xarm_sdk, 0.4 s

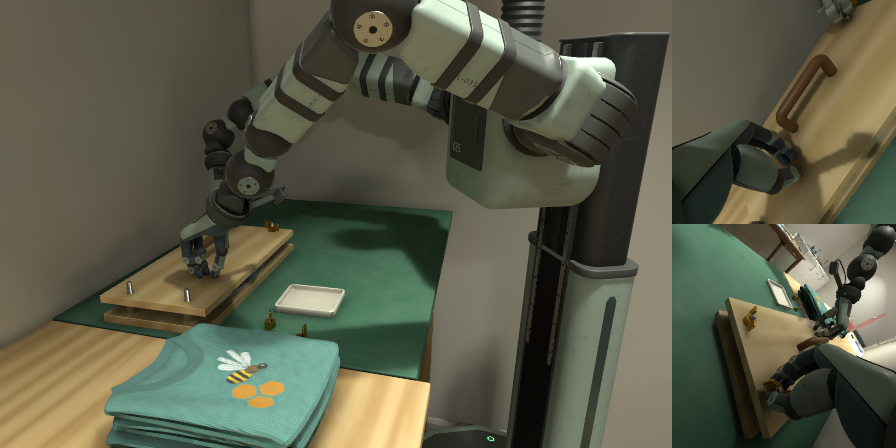R 553 -236 62, 2 5 -100, -12 99 5, 8, tips 13 27 104, 19 47 104, 5 49 104, -8 36 47. L 566 30 59, 2 0 -100, -86 51 -2, 8, tips 14 -31 104, 19 -50 105, 5 -52 105, -8 -34 55. Base. Camera 450 785 378, -12 -94 -31, -99 13 -1
right.set_servo_cartesian([553.2, -235.8, 61.6, 177.0, 1.6, -173.3])
right.set_gripper_position(88)
right.move_thumb(13.0, 27.1, 104.4)
right.move_index(19.1, 47.3, 104.3)
right.move_middle(4.6, 48.7, 104.4)
right.move_ring(-8.3, 35.9, 47.2)
left.set_servo_cartesian([565.8, 30.0, 58.5, -179.0, 0.3, -121.0])
left.set_gripper_position(84)
left.move_thumb(13.7, -30.5, 103.7)
left.move_index(19.2, -49.8, 105.0)
left.move_middle(5.0, -52.3, 104.8)
left.move_ring(-8.5, -33.7, 55.2)
base.move(0.0, 0.0, 0.0)

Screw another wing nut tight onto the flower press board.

right.set_servo_cartesian([554.5, -235.5, 59.8, 177.0, 1.6, -173.4])
right.set_gripper_position(158)
right.move_thumb(12.9, 22.7, 104.7)
right.move_index(19.5, 52.1, 104.6)
right.move_middle(4.6, 53.1, 104.7)
right.move_ring(-8.3, 36.0, 47.1)
left.set_servo_cartesian([563.6, 31.1, 47.9, -179.5, 0.5, -120.9])
left.set_gripper_position(165)
left.move_thumb(12.8, -24.9, 104.9)
left.move_index(20.7, -55.2, 106.2)
left.move_middle(5.0, -52.2, 104.8)
left.move_ring(-8.5, -33.7, 55.6)
base.move(-0.1, 0.1, 0.0)
